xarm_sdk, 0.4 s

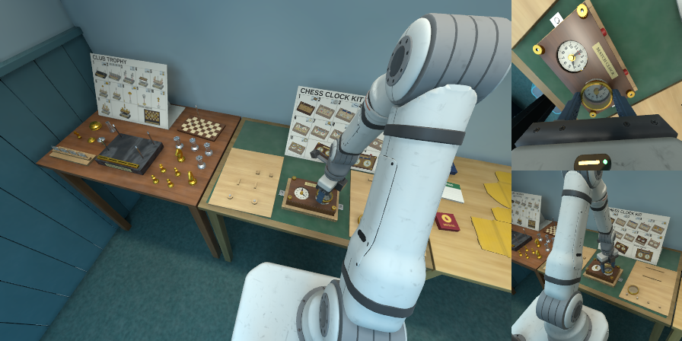R 466 10 77, -1 0 -100, 85 -53 -1, 59. Base. Camera -2 166 764, 60 13 -79, 21 -98 0
arm.set_servo_cartesian([465.9, 9.6, 77.1, -179.7, 0.4, 57.7])
arm.set_gripper_position(453)
base.move(0.0, 0.0, 0.0)

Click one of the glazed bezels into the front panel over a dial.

arm.set_servo_cartesian([465.4, 9.3, 75.0, -179.7, 0.3, 57.7])
arm.set_gripper_position(364)
